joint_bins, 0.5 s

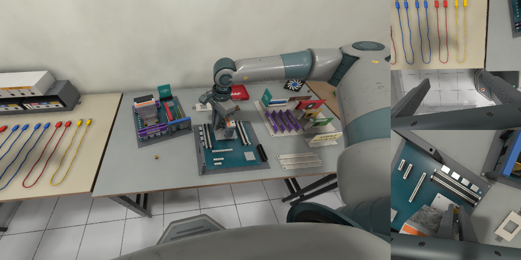R joints 91 42 -100 118 -93 82 -33, 526 -190 53, 0 0 -100, 95 31 0, 12. L joints -2 116 14 114 -62 89 -151, 426 492 306, 0 0 -100, 3 -100 0, 128. Torso joints 625. Base. Head -12 52. Camera 128 -14 563, 60 -12 -79, -20 -98 0

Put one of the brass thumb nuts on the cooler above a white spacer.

125 128 127 128 125 126 128 0 128 128 128 128 128 128 128 255 128 128 128 128 128 128
